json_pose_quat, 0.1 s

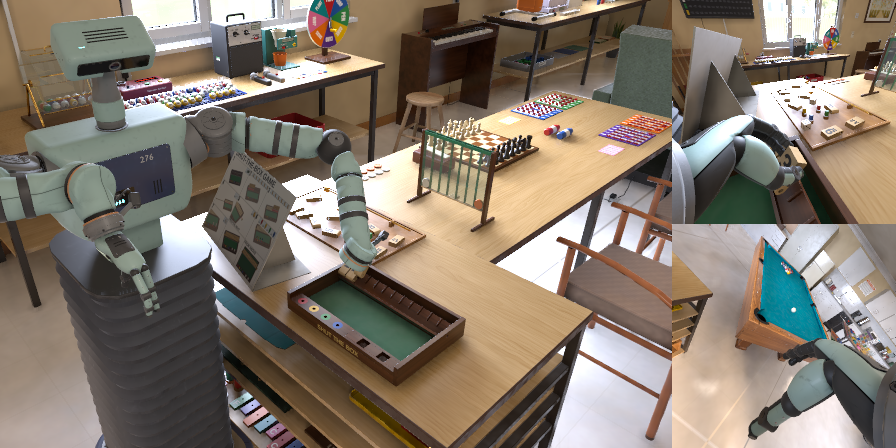R 434 -175 381, 0 0 -100, 100 0 0, 81, tips 13 -10 103, 20 89 104, 5 90 105. L 338 490 110, 0 66 -75, 100 0 0, 22, tips 13 -21 104, 20 -56 105, 5 -56 105. Base. Camera 1228 -469 973, -63 60 -50, 69 73 1
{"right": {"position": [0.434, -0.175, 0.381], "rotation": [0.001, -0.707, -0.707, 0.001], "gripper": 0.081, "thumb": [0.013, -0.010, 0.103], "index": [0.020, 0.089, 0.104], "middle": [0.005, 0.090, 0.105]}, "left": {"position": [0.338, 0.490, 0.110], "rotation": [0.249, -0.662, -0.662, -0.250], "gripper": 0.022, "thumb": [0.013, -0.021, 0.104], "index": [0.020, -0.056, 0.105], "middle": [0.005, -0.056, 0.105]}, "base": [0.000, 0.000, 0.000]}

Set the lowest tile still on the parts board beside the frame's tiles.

{"right": {"position": [0.433, -0.174, 0.381]}, "left": {"position": [0.339, 0.489, 0.106], "rotation": [0.249, -0.663, -0.660, -0.251], "gripper": 0.008, "thumb": [0.014, -0.034, 0.101], "index": [0.019, -0.050, 0.103], "middle": [0.005, -0.050, 0.103]}}
